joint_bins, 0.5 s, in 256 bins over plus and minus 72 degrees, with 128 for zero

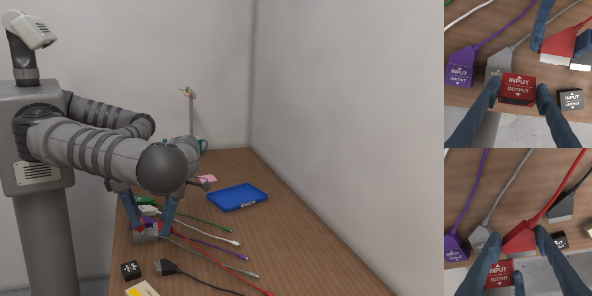R joints 92 61 -107 128 -113 96 49, 332 -246 95, -25 6 -97, -24 -97 0, 49. L joints 73 -14 -93 113 107 -129 157, 260 -178 106, 26 -7 -96, -24 -97 0, 54. Camera 67 -1129 663, 43 84 -33, 89 -45 2

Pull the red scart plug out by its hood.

116 125 124 131 118 118 139 72 128 147 130 142 124 128 123 81
